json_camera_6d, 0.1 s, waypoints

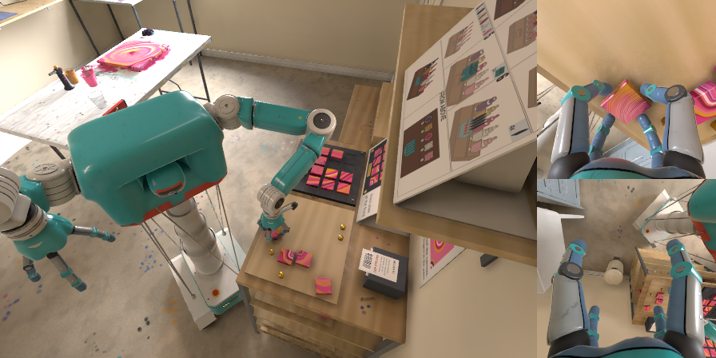R -400 160 558, 5 64 77, 83 -46 33, 126, tips 0 -73 123, 72 0 123, 0 72 123, -72 0 123. L 18 194 1016, 5 64 77, 95 22 -24, 54, tips 0 34 122, 34 0 123, 0 -33 123, -34 0 123. Base. Camera 1781, -4 -64 -76
{"right": {"position": [-0.400, 0.160, 0.558], "rotation": [-0.560, -0.622, 0.547, 0.827, -0.457, 0.327], "gripper": 0.126, "thumb": [0.000, -0.073, 0.123], "index": [0.072, 0.000, 0.123], "middle": [0.000, 0.072, 0.123], "ring": [-0.072, 0.000, 0.123]}, "left": {"position": [0.018, 0.194, 1.016], "rotation": [0.318, -0.738, 0.595, 0.947, 0.217, -0.237], "gripper": 0.054, "thumb": [0.000, 0.034, 0.122], "index": [0.034, 0.000, 0.123], "middle": [0.000, -0.033, 0.123], "ring": [-0.034, 0.000, 0.123]}, "base": [0.000, 0.000, 0.000]}

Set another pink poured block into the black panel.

{"right": {"position": [-0.400, 0.160, 0.558], "rotation": [-0.561, -0.619, 0.550, 0.827, -0.452, 0.334], "gripper": 0.126, "thumb": [0.000, -0.073, 0.123], "index": [0.072, 0.000, 0.123], "middle": [0.000, 0.072, 0.123], "ring": [-0.072, 0.000, 0.123]}, "left": {"position": [0.018, 0.193, 1.016], "rotation": [0.318, -0.738, 0.595, 0.947, 0.217, -0.238], "gripper": 0.048, "thumb": [0.000, 0.030, 0.122], "index": [0.030, 0.000, 0.123], "middle": [0.000, -0.029, 0.123], "ring": [-0.030, 0.000, 0.123]}, "base": [0.000, 0.000, 0.001]}
